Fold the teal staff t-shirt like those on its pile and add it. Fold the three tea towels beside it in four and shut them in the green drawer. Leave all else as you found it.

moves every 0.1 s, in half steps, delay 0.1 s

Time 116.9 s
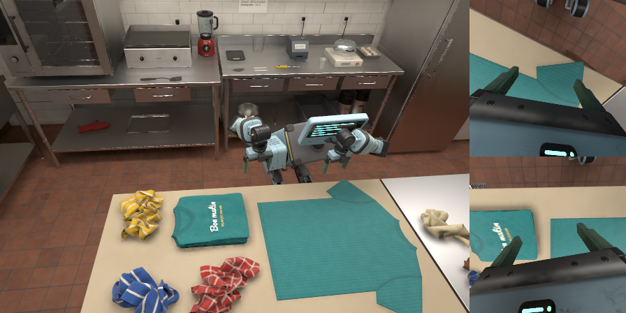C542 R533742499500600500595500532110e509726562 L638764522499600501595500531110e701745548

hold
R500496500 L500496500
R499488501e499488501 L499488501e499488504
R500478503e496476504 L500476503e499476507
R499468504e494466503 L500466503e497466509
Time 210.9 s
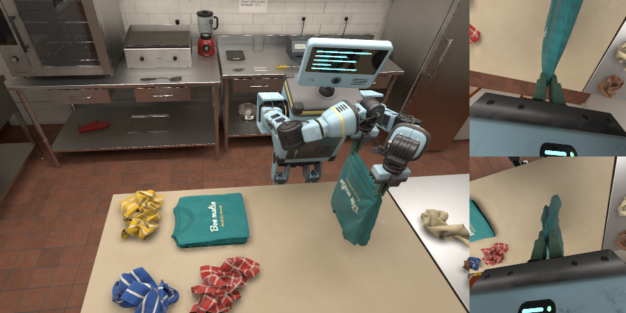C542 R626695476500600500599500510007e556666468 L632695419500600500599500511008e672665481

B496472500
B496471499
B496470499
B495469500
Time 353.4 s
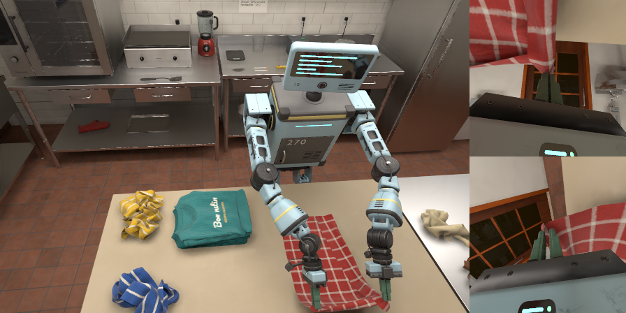C542 R576768349508567426493574567009e534710453 L645768357508567426599487499002e664709467

R500504500 L500504500
R500514497 L500512497
R501524493 L500524494
R503528491 L500528492
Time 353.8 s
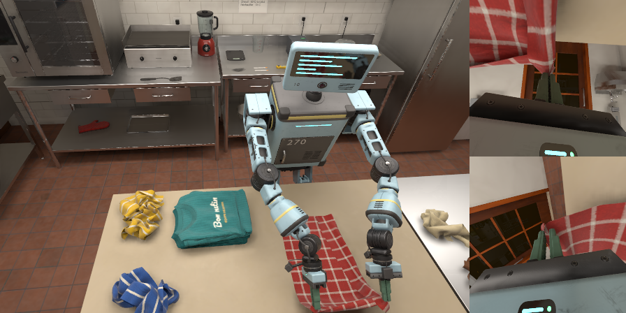C542 R576769349508567426493574567009e535711454 L645769357508567426599487499002e663710467

R501524493 L500524492
R500520494 L500520492
R500518494 L500518494e418520508
R500518497e557516518 L500514500e438514507
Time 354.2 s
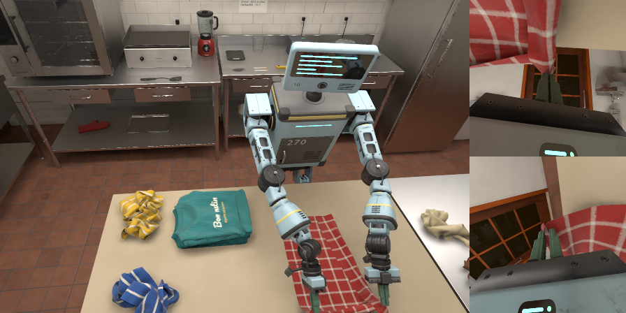C542 R576775347509567426493574567009e546716457 L645775355508567426599487499002e648716469

R500512500e554510518 Le475504503
R500506503e536506512
hold
R500500500500502500500
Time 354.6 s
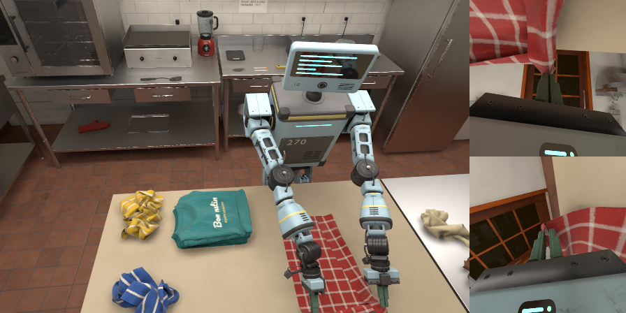C542 R576777347508567426493574567009e553717459 L645776355508567426599487499002e645717469

L500500500
hold
hold
hold
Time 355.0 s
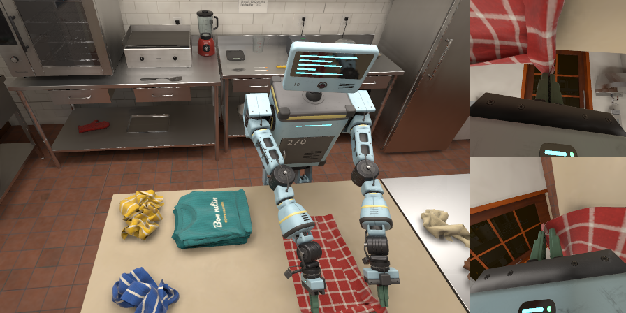C542 R576777347508567426493574567009e554717459 L645776355508567426599487499002e645717469

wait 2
R503484497500498500526e457488484 L497486497500500500533e539488493
R500480503e420476471 L499482504501500501500e579476490
R495482509501500501500e427474478 L503484511e572474494
R496484513504500501500e449480484 L500484514503500500500e551478496
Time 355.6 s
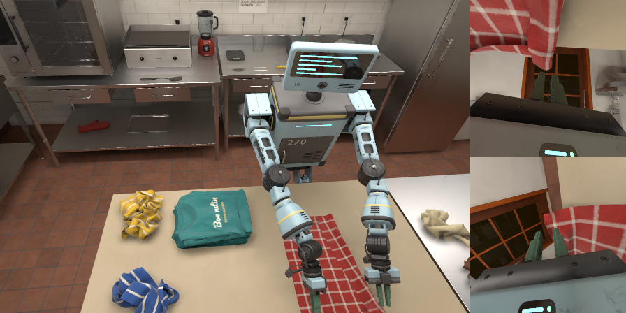C542 R576774347508567426493575566028e545715456 L645774355508567426599487499020e654714468

R499458518506500500500 L498460517504500501500
R496438527506500500500 L498442526507500501500
R493444540509496503500 L497448541509492505500
R493470554513492507500 L492472555512484514500
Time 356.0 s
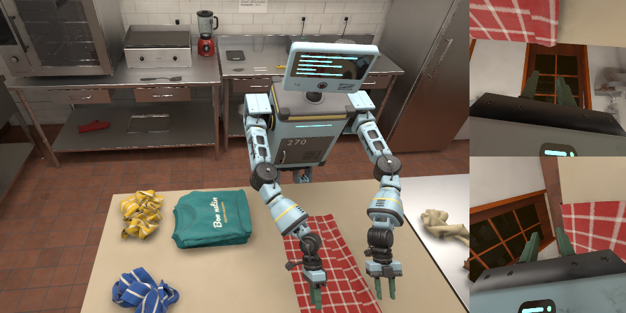C542 R575766351508569428492572569035e531707453 L645766359508569428599488499035e667706467

R492486564516490510500 L489486564515478517500
R492490570516488510500 L489490570515474519500
R491492577516488510500e449468504 L486492575513472521500
R492494584517488511500e453468505 L485496582516472521500
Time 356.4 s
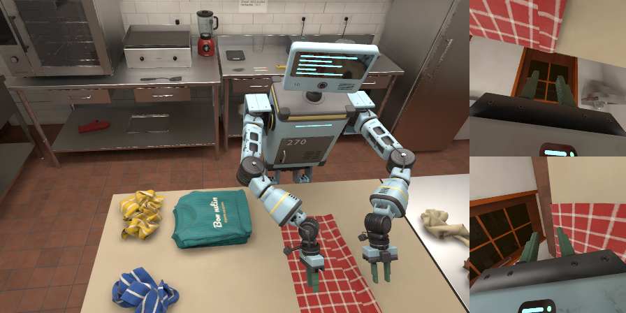C542 R574761365508577437483564575035e517700453 L643761373510577437599499514035e679699469

R492496586517486511500e455474507 L482496585516472521500
R491502591517486511500e458480510 L481500590516472521500
R491498588517488511500e463478509 L480498588513472521500
R492500589517488511500e469480509 L478498587513472521500
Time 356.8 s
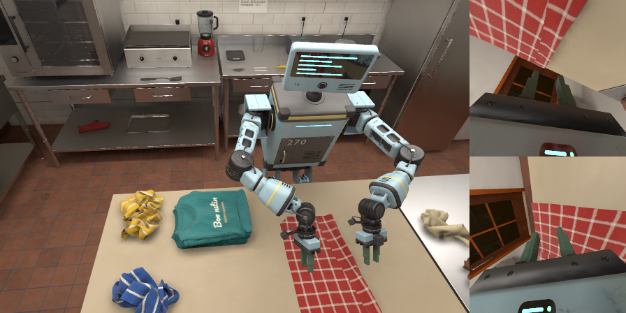C542 R572760387507585449470551580035e505693455 L639760394510585449592512538035e690696473

R492504589517488511500e473486508 L477504588516472521500
R492500584516488510497e478484509 L475500581516472521500
R492504578516486510497 L476504577515472519500
R493504574516484510500 L476504571515470517500
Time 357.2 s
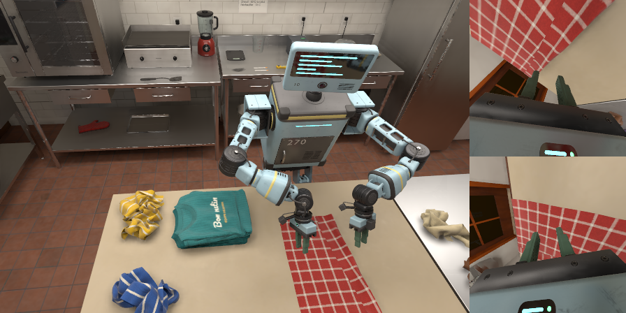C542 R571760403505591458460540583032e501690456 L634760410506591459581520556035e694697475

R496508571516484507500 L479506568514466511500
R496510568514486505496 L479508566513466510500
R496514568514486505500 L478510564513466510500
R495518567514484505497e492498503 L480514564512466508497
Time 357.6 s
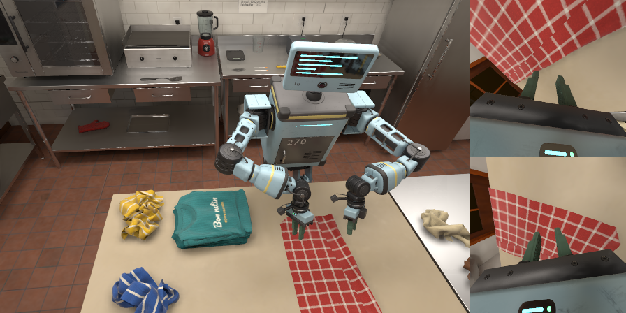C542 R570761419505595469449529581028e497689458 L630761426506595469562520576035e695699476

R496522565514484505500 L479516566512466508500
R497522564514484505496 L479518563513466510500e494512497
R499526562514484505500 L480518559513466510500
R497530564514486505500 L482522560513466507500
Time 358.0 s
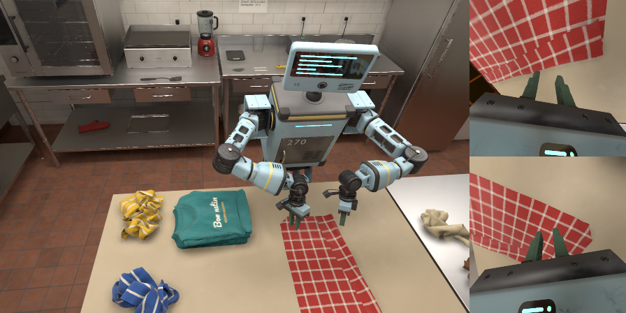C542 R569765434504598480438518577021e495690459 L625764440506598480539516591032e694702476

R497532561513486504500 L480524559513466507500
R497534558513484504494 L479524557513466510500
R497536558514484505500 L480528559513466510500
R499536557514484505500e511516497 L483528556512466508500
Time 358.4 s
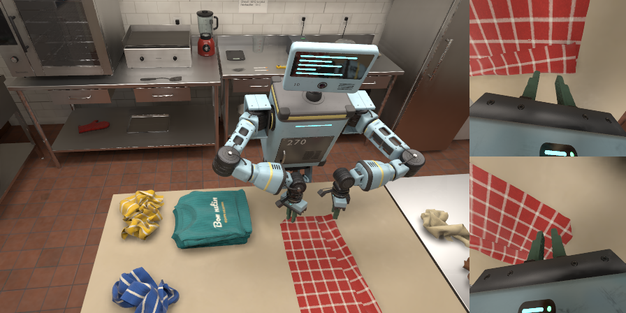C542 R569772448503599490429509570015e495694459 L621769453504599491513508599032e693707476

R500532547511486503500e511512497 L484524546510472507500
R499524535509490503500 L488518533509480505500
R499516521 L492514520506488503500
L497504506501494501500
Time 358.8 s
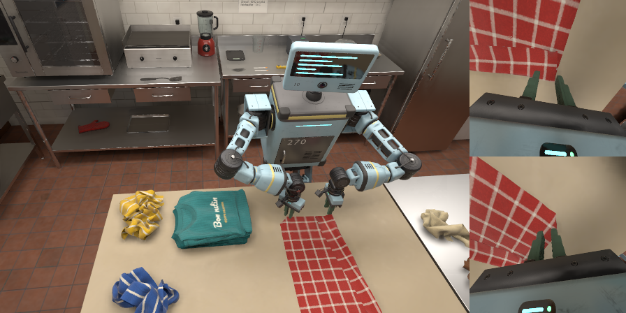C542 R568779458500600499422501563015e497697458 L617774464500600499491501600032e693713478

hold
hold
R500508500
R501518501500502500500
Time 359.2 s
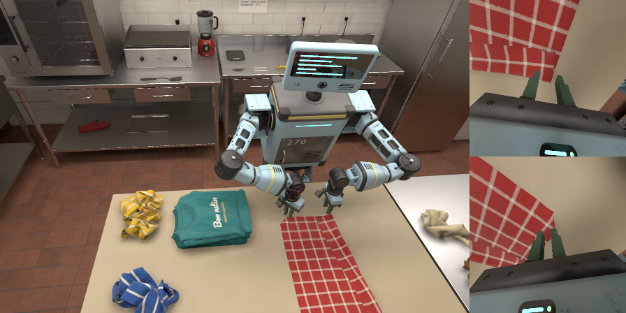C542 R568780459500600500422500563015e497697458 L617775464500600500489500599032e693714478

R504528501503506500500
R504534501503508500500
R503536500500508500500
R503534503499506499500
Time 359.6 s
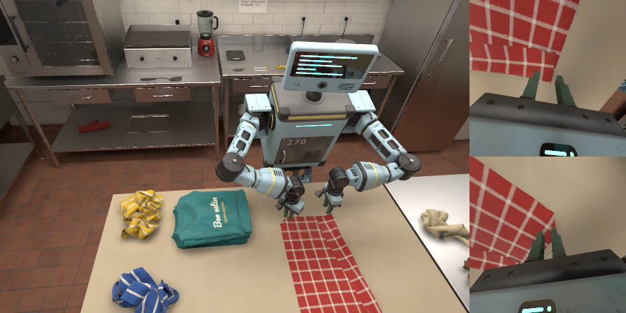C542 R569786459500600501425499566015e499701457 L617775464500600500489500599032e693714478

R503528503500506500500
R503520500
R501510499500502500500
hold
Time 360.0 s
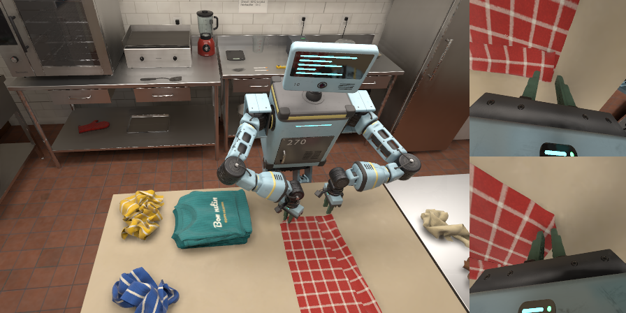C542 R570792460500600501427499569015e500705457 L617775464500600500489500599032e693714478

hold
hold
R500502500
R500506500
R500510500
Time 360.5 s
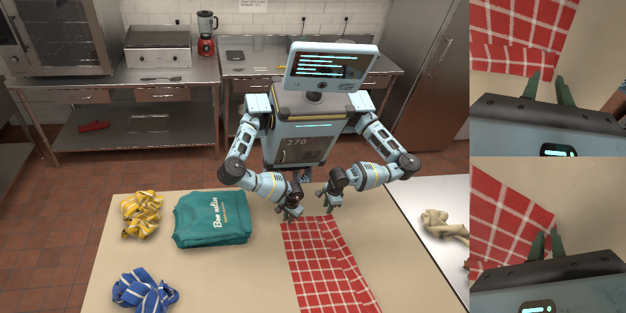C542 R570792460500600501428499569015e500706458 L617775464500600500489500599032e693714478

R500510500499500499500
R500510500
R500512500
R501512501
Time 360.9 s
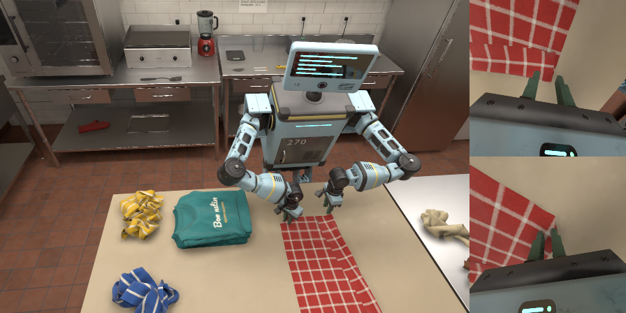C542 R569794460500600500428500569015e500707458 L617775464500600500489500599032e693714478

R501508501
R500500500500500500497
R500500500500500500508
hold
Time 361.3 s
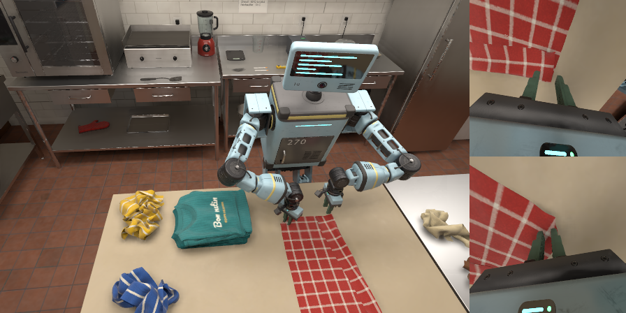C542 R570795460500600500428500569012e501708458 L617775465500600500489500599032e693714478

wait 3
R499502501
hold
hold
R500504500
R501504499
R506504497
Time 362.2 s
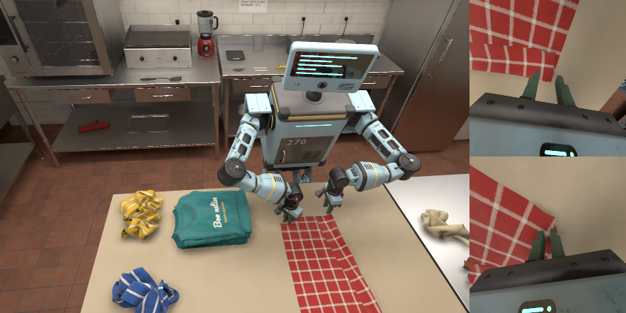C542 R570795460500600500428500569013e501708458 L617775464500600500489500599032e693714478

R510504493
R511504488
R511504488
R511502488
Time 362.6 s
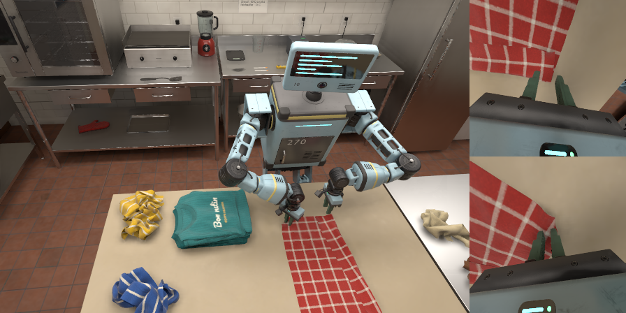C542 R571795458500600500428500569013e502708457 L617775465500600500489500599032e693714478

R511504488
R512504487
R512502487
R511502488
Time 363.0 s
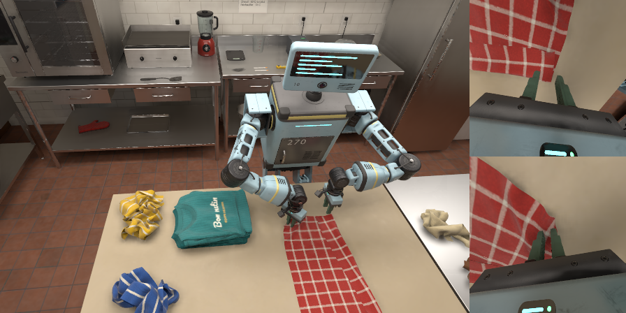C542 R574795456500600500428500569013e504708457 L617775465500600500489500599032e693714478

R511504488
R512504490
R512502490
R511504488
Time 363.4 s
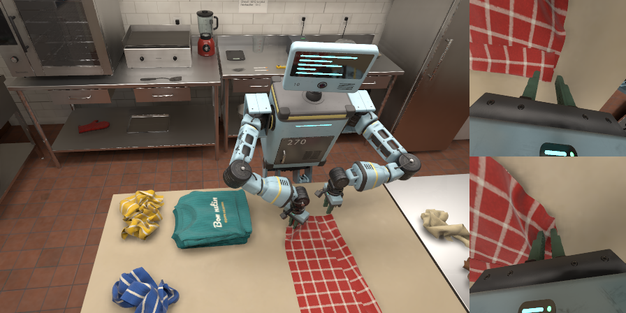C542 R576795454500600500428500569013e507708456 L617775464500600500489500599032e693714478

R510504490
hold
hold
hold
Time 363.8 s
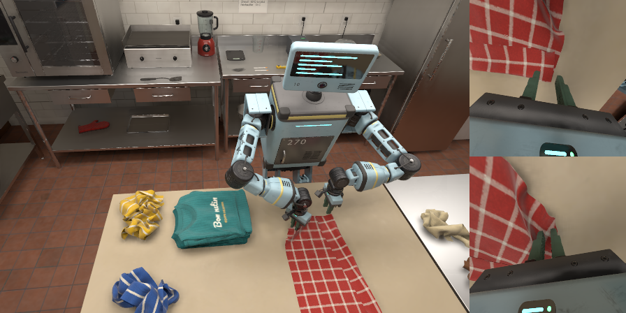C542 R578795452500600500428500569013e509709456 L617775464500600500489500599032e693714478

R501492499
R500482497500502500503
R500472497500506500500
R497466500500512500508
